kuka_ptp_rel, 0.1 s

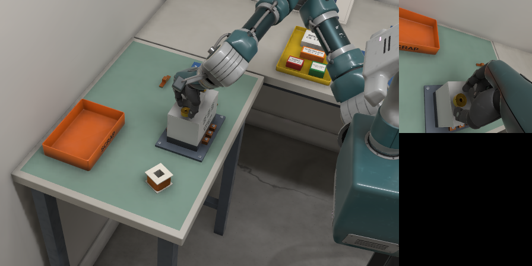R joints 131 46 -117 125 81 -93 116, 473 -169 132, 1 1 -100, 73 -69 0, 18, tips 15 23 124, 15 70 125, 7 43 74, -10 40 66, -22 39 59. Torso joints 527. Base. Camera 294 740 977, 11 -70 -71, -97 -22 7

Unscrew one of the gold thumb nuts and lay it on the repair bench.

PTP_REL {A1 -0.68, A2 -3.32, A3 -0.85, A4 -4.08, A5 5.35, A6 -3.48, A7 9.84}
GRIP(18.1)
